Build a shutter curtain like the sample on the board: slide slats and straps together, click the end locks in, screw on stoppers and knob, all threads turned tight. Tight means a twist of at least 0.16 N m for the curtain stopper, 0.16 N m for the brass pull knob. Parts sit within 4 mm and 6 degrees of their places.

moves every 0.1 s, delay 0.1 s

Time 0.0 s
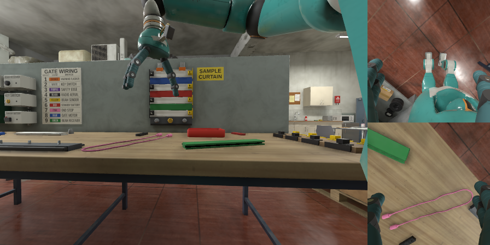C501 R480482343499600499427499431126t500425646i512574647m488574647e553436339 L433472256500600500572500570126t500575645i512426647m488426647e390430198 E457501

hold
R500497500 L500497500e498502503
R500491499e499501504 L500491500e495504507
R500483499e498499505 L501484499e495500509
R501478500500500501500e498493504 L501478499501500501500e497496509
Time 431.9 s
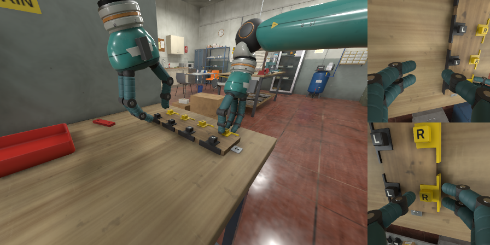C524 R531547333481596480567527569038t500472646i512527646m488527646e585488285 L482527321518596519567474569037t500528645i512474646m488473647e404480280 E500524

R500502500
hold
hold
Rt500505500i500495500m500496500
hold
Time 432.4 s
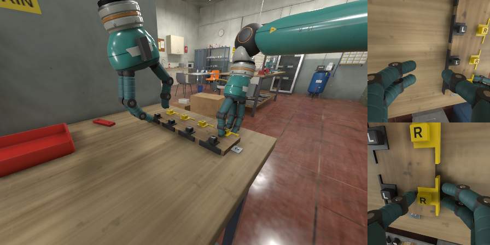C524 R531547333481596480566527570036t500473646i512526646m488526646e585488285 L482527321518596519567474569037t500528645i512474646m488473647e404480280 E500524

Rt500506500i500495500m500496500
Rt500505500i500495500m500496500
Rt500505500i500495500m500496500
Rt500500499i500501500m500496500
Rt500505498i500497499m500498499
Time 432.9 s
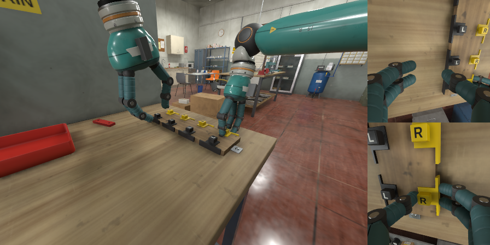C524 R531547333481596480566527570027t500478646i512522647m488522647e585488285 L482527321518596519567474569037t500528645i512474646m488473647e404480280 E500524

Rt500511496i500493497m500494498
Rt500516494i500488496m500491497
Rt500516494i500488496m500489496
hold
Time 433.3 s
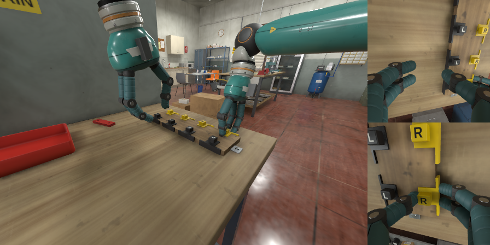C524 R531547333481596480566527570025t500480645i512521646m488522646e585488285 L482527321518596519567474569037t500528645i512474646m488473647e404480280 E500524

Rt500514495i500488496
Rm500489497
hold
hold
R500491500
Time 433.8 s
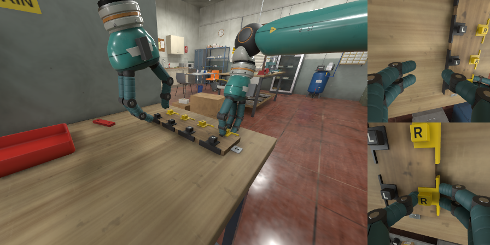C524 R531547333481596480566527570024t500480645i512521646m488521646e585488285 L482527321518596519567474569037t500528645i512474646m488473647e404480280 E500524

R500481500 L501500500
R501475500 L509502500
R504475501 L519504499
R513480503500499500500 L530506499
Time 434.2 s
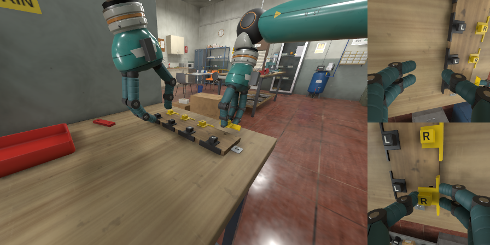C524 R532538333481596480566527570024t500480645i512521646m488521646e587484286 L487528321519596519567474569037t500528645i512474646m488473647e407480282 E500524

R523485506500497500500 L538508499
R535489509500494500500 L543509499
R543490511500493501500 L545509499
R548490512500493501500 L542509498
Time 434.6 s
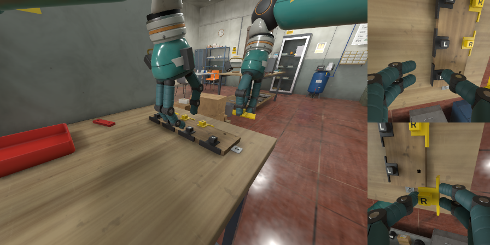C524 R546532337482596479561527574024t500480645i512521646m488521646e591480284 L505532320518597519567474569037t500528645i512474646m488473647e424483287 E500524

R547491512500493501500 L537507499
R544491512500493500500 L528505499
R541492510500494500500 L517504499
R531494507500496500500 L508502500
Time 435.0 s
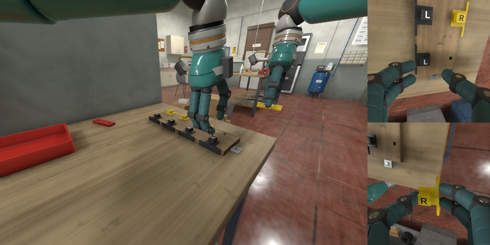C524 R568528342483596477552528580024t500480645i512521646m488521646e593476283 L518535320518596519567474569037t500528645i512474646m488473647e435484289 E500524

R520496505501497500500
R509498503
L499500500500501500500
hold
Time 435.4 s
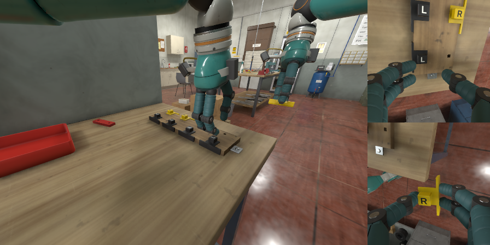C524 R572527344484596478551528582024t500480645i512521646m488521646e593475284 L518535320519596519568473569037t500528645i512474646m488473647e436484289 E500524

hold
L497507501
L494515501500499500500
L494518501
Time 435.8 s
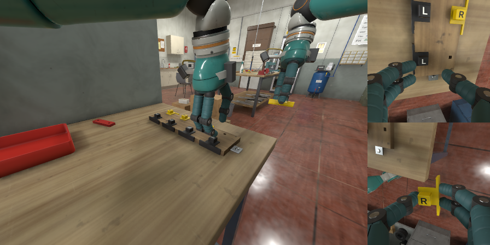C524 R571527344484596478551527582024t500480645i512521646m488521646e593475284 L516539320518596519567474569037t500528645i512474646m488473647e435486289 E500524

L497516501
L499514501
L500514500
L500513500
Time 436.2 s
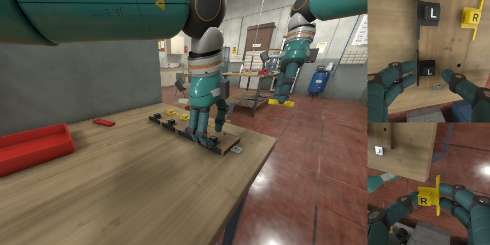C524 R571527344484596478551527582024t500480645i512521646m488521646e593475284 L516544321518596519567474569037t500528645i512474646m488473647e434489288 E500524

L500511500
L500506500
hold
hold
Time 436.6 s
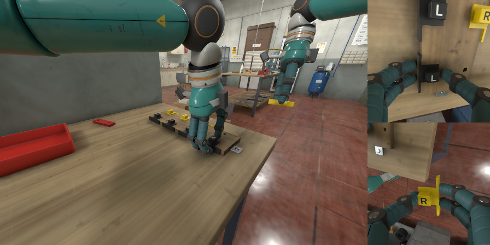C524 R571527344484596478551527582024t500480645i512521646m488521646e593475284 L516547321518596519567473569037t500528645i512474646m488473647e434491287 E500524

L500501500
L500502500t500496500i500504500m500505499
Li500505500m500506499
Lt500495500m500506500
Lt500495500i500505500m500505500
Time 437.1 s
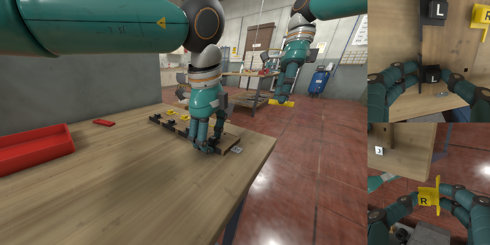C524 R571527344484596478551527582024t500480645i512521646m488521646e593475284 L516548321518596519567473569030t500525645i512478646m488478647e434491287 E500524

Lt500495500i500505500m500499500
Lt500495500i500499500m500499500
Lt500497499i500502499m500504499
Lt500491497i500507498m500509498
L500501500500500500500t500486495i500513496m500513496
R500500500t500513496m500488496 Lt500485494i500513496m500513496
L500501500t500485494i500513496
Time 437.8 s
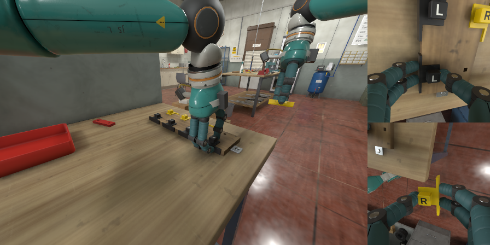C524 R571527344484596478551527582024t500480645i512521646m488521646e593475284 L516548321519596519567473569025t500522645i512480646m488480647e434491287 E500524

hold
hold
R491501498 L500491500t500486495
R480503495 L500481500
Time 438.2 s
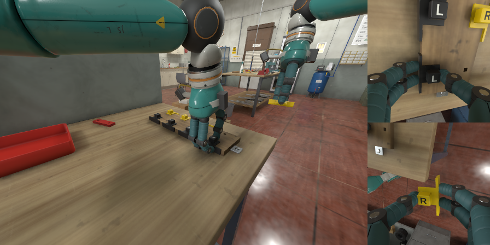C524 R570527343484596478551527582024t500480645i512521646m488521646e593475284 L516547320519596519567473569025t500521645i512480646m488480647e434490288 E500524

R468504492 L499474500
R460505489 L497473498
R455506488 L490478492500499500500
R453507487 L480485487500497500500
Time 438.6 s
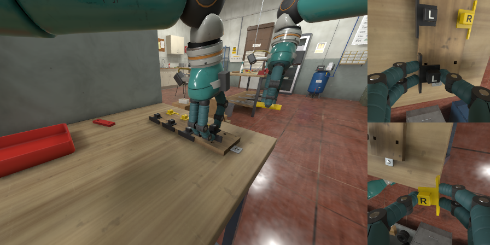C524 R553530339484596478551527582024t500480645i512521646m488521646e592478284 L514536319519596520567473569025t500521645i512480646m488480647e431485288 E500524

R452507487 L469490479500495500500
R453506487 L461493473500495501500
R455506488 L457493471500495501500
R460505489 L456493470500494501500
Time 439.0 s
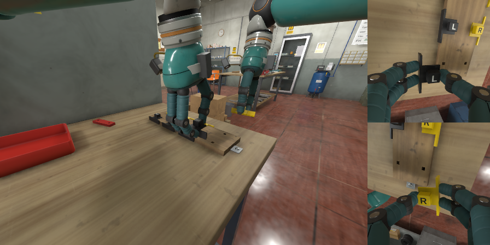C524 R533533333484596478551528582024t500480645i512521646m488521646e585481286 L498532308517596522561473574025t500521645i512480646m488480647e415483285 E500524

R471504492 L456493470499494501500
R482502495 L457494471499494501500
R491501498 L459494472500495501500
L463494474500495501500
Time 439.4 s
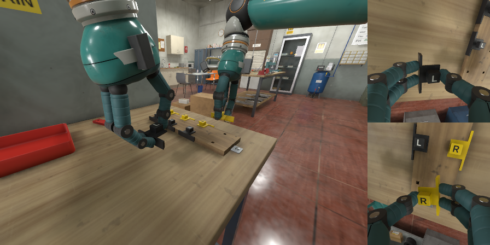C524 R523534331484596478551528582024t500480645i512521646m488521646e581482288 L479529295514596523555473579025t500521645i512480646m488480647e397481276 E500524

L472496480499496501500
L482497487499498500500
L492499494
L498499499
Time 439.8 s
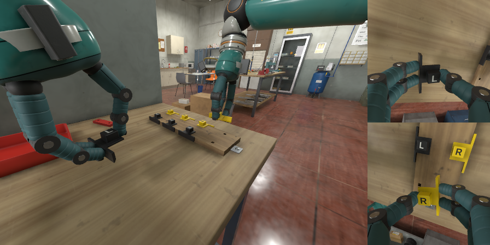C524 R523534331484596478551528582024t500480645i512521646m488521646e581482288 L470527288513596523552473581025t500521645i512480646m488480647e389479271 E500524

hold
hold
hold
B500501504
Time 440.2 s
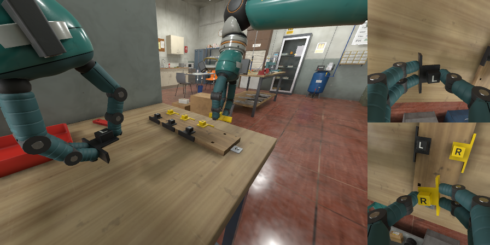C524 R523534331483596478551528582024t500480645i512521646m488521646e581482287 L470527288513596523552473581025t500521645i512480646m488480647e389479271 E500524

B499503511
L499500500500499500500 B499505519
B499507527
B499509534
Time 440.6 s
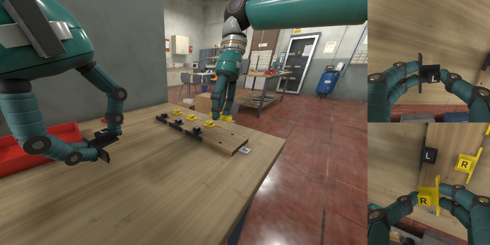C524 R523534331483596478551528582024t500480645i512521646m488521646e581482288 L470527288513596523551474582025t500521645i512480646m488480647e389479271 E500524

B498511541
L500501500 B498513548
B498514554
B497515560
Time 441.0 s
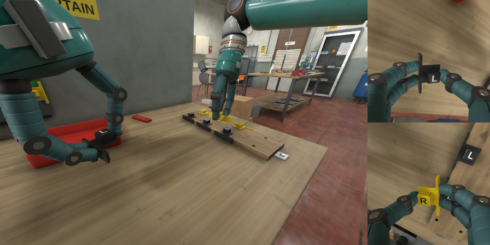C524 R523534331484596477551528582024t500480645i512521646m488521646e581482288 L470527288513596523551473582025t500521645i512480646m488480647e389479271 E500524

B496517565
B496518569
B496519573
B496520577
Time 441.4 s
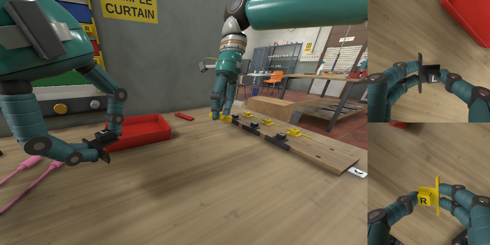C524 R523534331484596477551528582024t500480645i512521646m488521646e584482285 L470527288513596523551473582025t500521645i512480646m488480647e392479274 E500524

B496520579
B496520581
B496521581
B496521581
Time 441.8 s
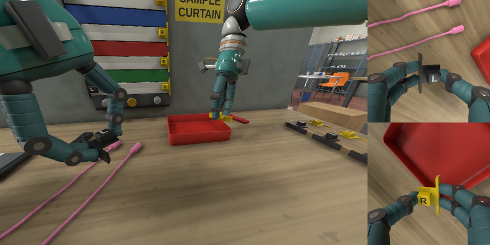C524 R523534331484596477551528582024t500480645i512521646m488521646e584482285 L470527288513596523551473582025t500521645i512480646m488480647e393479274 E500524

B496521581
B495521580
B495520578
B496519575
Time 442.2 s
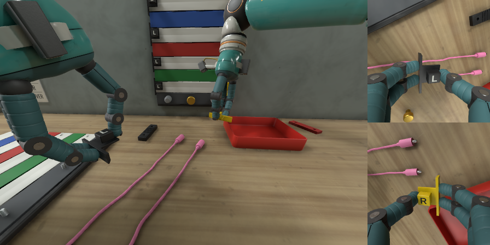C524 R523534331484596477551528582024t500480645i512521646m488521646e581482287 L470527288513596523551473582025t500521645i512480646m488480647e389479270 E500524

B497518571
B497517567
B497516563
B497515557
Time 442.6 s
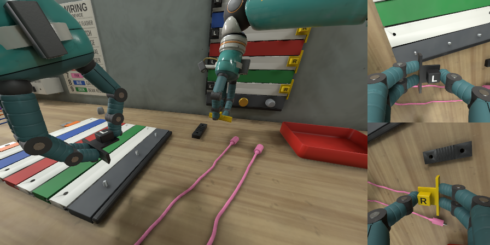C524 R523534331484596477551528582024t500480645i512521646m488521646e581482287 L470527288513596523551473582025t500521645i512480646m488480647e389479270 E500524

B498514551
B498512545
B498510538
B499508531
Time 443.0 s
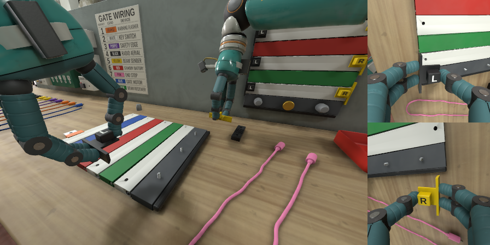C524 R523534331484596477551528582024t500480645i512521646m488521646e581482287 L470527288513596523551473582025t500521645i512480646m488480647e389479270 E500524

B499506523
B499504515
B500502508
hold
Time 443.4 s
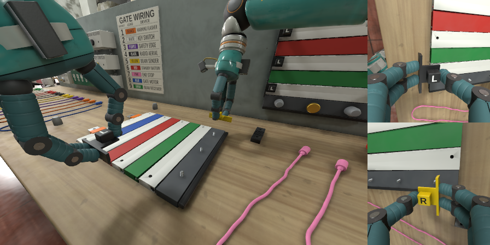C524 R523534331484596477551528582024t500480645i512521646m488521646e581482288 L470527288513596523551473582025t500521645i512480646m488480647e389479271 E500524

hold
hold
hold
R499500501
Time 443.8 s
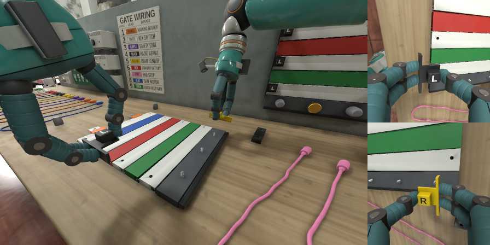C524 R523534331484596478551528582024t500480645i512521646m488521646e581482288 L470527288513596523551474582025t500521645i512480646m488480647e389479271 E500524

R496502510
R493505520
R490507527
R489510528501501499500
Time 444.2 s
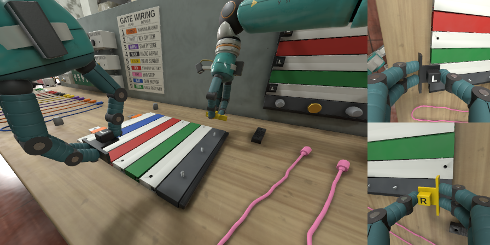C524 R521536338483596477551528582024t500480645i512521646m488521646e571481290 L470527288513596523551474582025t500521645i512480646m488480647e389479271 E500524

R492513518
R497515508
R500510503
hold
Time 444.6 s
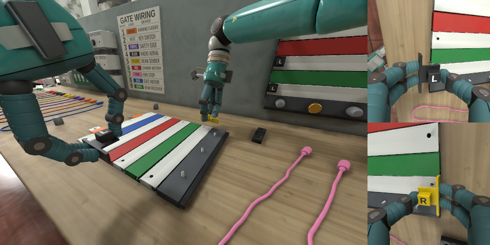C524 R519541344484596478551527581024t500480645i512521646m488521646e562482290 L470527288513596523551474582025t500521645i512480646m488480647e389479271 E500524

R500500500
hold
R500501500
R497505504499499498500
R496509505498498497500
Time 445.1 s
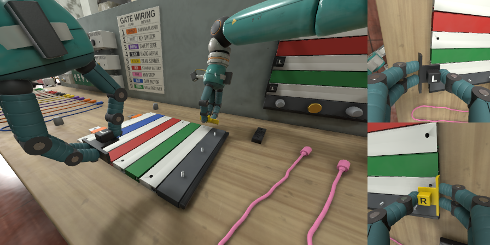C524 R518542344485596478551527582024t500480645i512521646m488521646e558482290 L470527288513596523551474582025t500521645i512480646m488480647e389479271 E500524

R496508502
R498507500500499499500
R499505499
R499504498
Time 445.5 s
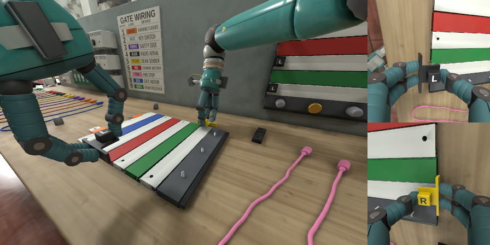C524 R517545345487596476550527582024t500480645i512521646m488521646e553483290 L470527288513596523551474582025t500521645i512480646m488480647e389479271 E500524

R500505499
R500505500
R499503500
hold
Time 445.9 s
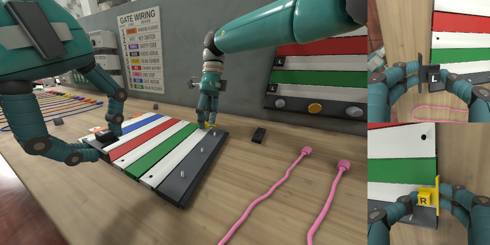C524 R517547345488596477550526582024t500480645i512521646m488521646e553483290 L470527288513596523551474582025t500521645i512480646m488480647e389479271 E500524

hold
Rt500507498i500494499m500494498
Rt500499500i500499500m500499500
Rt500498500i500501500m500502500
Rt500497500i500503500m500503500
Rt500497500i500504500m500504500
hold
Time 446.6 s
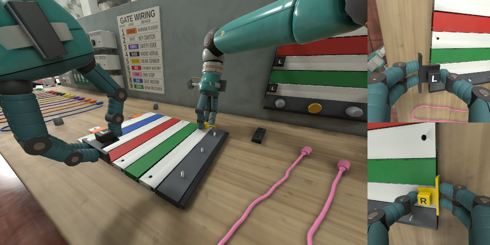C524 R517547344488596477550527582032t500476646i512525647m488525646e553483290 L470527288513596523551474582025t500521645i512480646m488480647e389479271 E500524

Rt500497500i500501500m500501500
Ri500501500
R501497500503500498500
R500492500508500495500m500501500
R501489500511500494500
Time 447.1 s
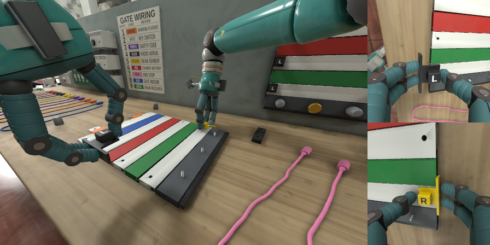C524 R517546345490597480551522583035t500473646i512526647m488525646e558483290 L470527288513596523551474582025t500521645i512480646m488480647e389479271 E500524

R502488501511500495500
R504491506508500497500
R508494513
R508499513
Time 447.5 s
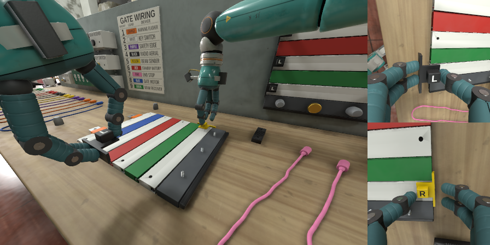C524 R519541347496600494552508585036t500473646i512526647m488526646e564480291 L470527288513596523551473582025t500521645i512480646m488480647e389479271 E500524

R504503508500500500500
R502507503
R501508501
R501512500
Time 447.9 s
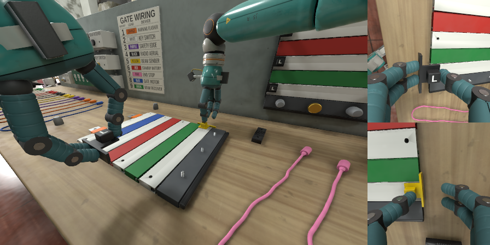C524 R521542350496600494552508585036t500473645i512526647m488526646e562480291 L470527288513596523551473582025t500521645i512480646m488480647e389479271 E500524

R501515500
R501516500
R501516500
Rt500499502
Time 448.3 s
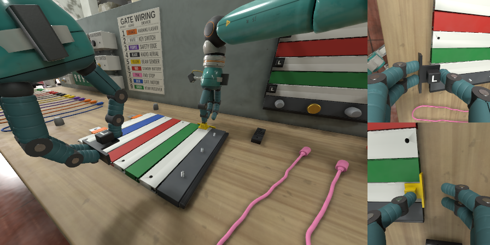C524 R520543350495600492551509585035t500474644i512526647m488526646e561481291 L470528288513596523551474582025t500521645i512480646m488480647e389479271 E500524

hold
Lt500487496i500513495m500513496
R501510501t500498503 L504501502
R501501501 L512505503
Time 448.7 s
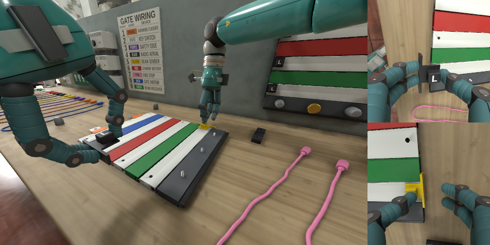C524 R520543350495600492551510585035t500474644i512526647m488526646e561481291 L471528288513596523551474582025t500522645i512480646m488480646e390480272 E500524

R502492501t500497503 L522510503
R502483500 L530514503500499499500
R508478495501505500500t500499500 L532516502
R517484487498511501500t500501499 L528518501
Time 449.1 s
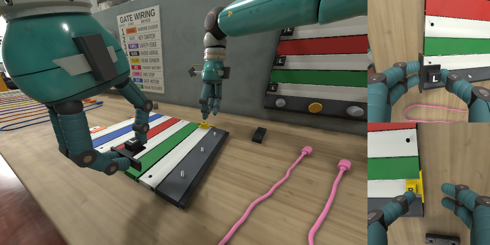C524 R523536348495600493556508582037t500471647i512526647m488526646e565478291 L484535290513596523550473582025t500522646i512481646m488481646e401486278 E500524

R528491481496517502500 L520518501
R536491477495522504500t500501499 L510516501
R540490473495524505500 L502512500
R540490471496525505500
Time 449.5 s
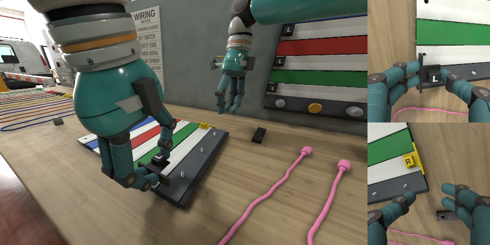C524 R539531337486599490579517559036t500473646i512526647m488526646e588478286 L488541290513596523550473582025t500522646i512481646m488481646e406490280 E500524

R539490472496524505500
R537491474496523506500
R530493479497519505500 L500501500
R521495485498513503500
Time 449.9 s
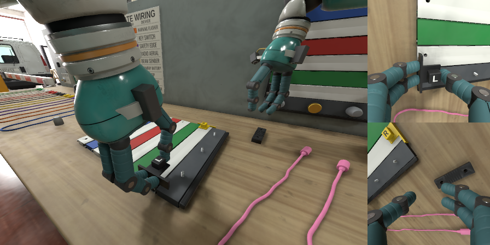C524 R552528327477597492591525533036t500473646i512526647m488526646e610477273 L488541290514596523550473582025t500522646i512481646m488481646e406491280 E500524

R511498491499507502500
R504500497
hold
R500500501499500500500
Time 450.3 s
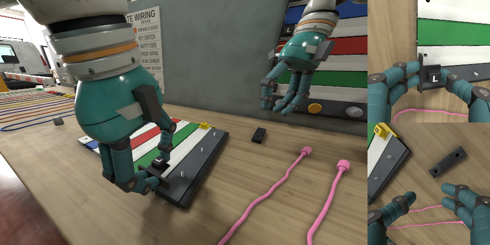C524 R555527325474596493593527527036t500473646i512526647m488526646e614477270 L488541290514596523550473582025t500522646i512481646m488481646e406491280 E500524

hold
hold
L493504502499500498500
L486508503499500496500
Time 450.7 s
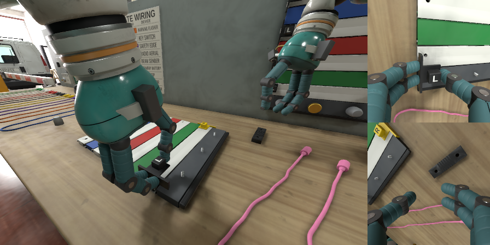C524 R555527325474596492593527526036t500473646i512526647m488526646e613477270 L487541290514596523550473582025t500522646i512481646m488481646e404491279 E500524

L486510503499500496500
L491510502500500497500
L497508503
L501505503
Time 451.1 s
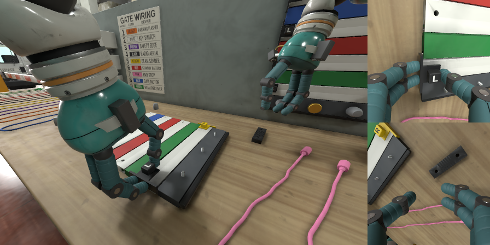C524 R555527325474596492593527526036t500473646i512526647m488526646e613477270 L483545291519596523549471582025t500522646i512481646m488481646e398493274 E500524

L502505502t500485495i500511497
L501506500
hold
L500501500
